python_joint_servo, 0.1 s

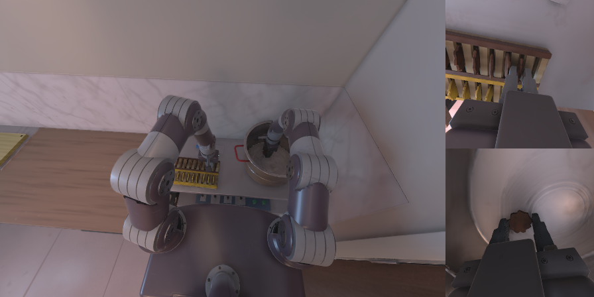R joints 3 60 19 69 0 32 74, 534 -211 816, 0 0 -100, -98 -22 0, 43. L joints -14 26 47 90 -1 17 13, 400 107 859, 1 0 -100, -2 -100 0, 13. Torso joints 752. Base. Camera 13 6 1615, 55 5 -84, 9 -100 0
right.servo_j([0.048, 1.043, 0.336, 1.203, 0.004, 0.559, 1.300])
right.gripper.move(0.043)
left.servo_j([-0.239, 0.454, 0.817, 1.565, -0.013, 0.295, 0.227])
left.gripper.move(0.013)
torso.move(0.752)
base.move(0.000, 0.000, 0.000)

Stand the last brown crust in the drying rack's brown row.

right.servo_j([0.054, 1.012, 0.344, 1.228, 0.039, 0.551, 1.273])
right.gripper.move(0.041)
left.servo_j([-0.225, 0.431, 0.814, 1.580, 0.072, 0.300, 0.123])
